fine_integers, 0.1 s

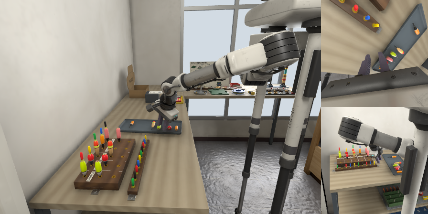R 670 72 95, 17 -36 -92, 66 -65 38, 24. Base. Camera 657 866 457, 2 -95 -32, -100 -2 -2
67023,7159,9506,25313,10190,362,2371,0,0,0

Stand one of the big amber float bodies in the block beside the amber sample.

64358,2897,8510,24384,11937,-1286,2371,-25,7,0
